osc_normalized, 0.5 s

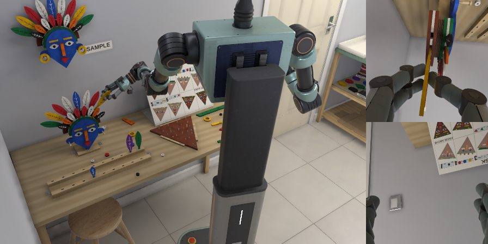R 526 -239 1225, 77 19 -60, -15 98 12, 126, tips 0 -75 146, 12 74 147, -12 74 147. L 528 505 1045, -23 86 -46, -96 -29 -6, 0, tips 0 7 145, 12 -7 146, -12 -9 146. Base. Camera -1028 451 1979, 79 -18 -58, -21 -98 1

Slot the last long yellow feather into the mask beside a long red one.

[0.000, 0.000, 0.000, 0.000, 0.000, 0.000, -1.00, 0.000, 0.000, 0.000, 0.000, 0.000, 0.000, 0.000, 0.000, 0.000, -0.006, 0.022, -0.025, 0.008, -0.014, 0.023, 1.00, 0.000, 0.000, 0.000, 0.000, 0.000, 0.000, 0.000, 0.000, 0.000, 0.000, 0.000, 0.000]
